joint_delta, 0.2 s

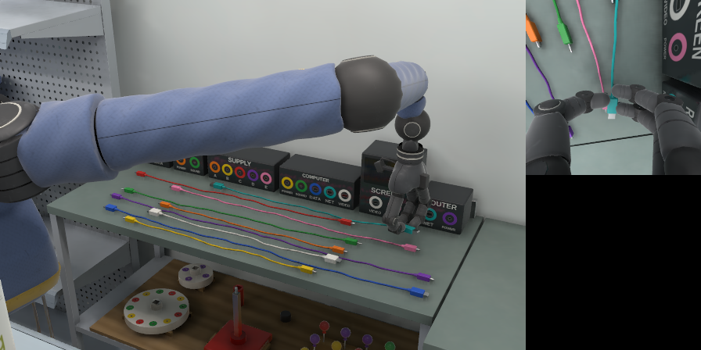R joints 106 51 -120 80 -74 12 121, 847 -536 42, 1 0 -100, 100 -5 1, 5, tips 0 -17 159, 15 7 161, -15 15 160. Torso joints 675. Base. Camera -396 -1181 824, 68 60 -42, 65 -76 -2

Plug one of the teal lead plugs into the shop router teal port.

R506499495498499506440495t500518489i500484490m500484492 B500500500
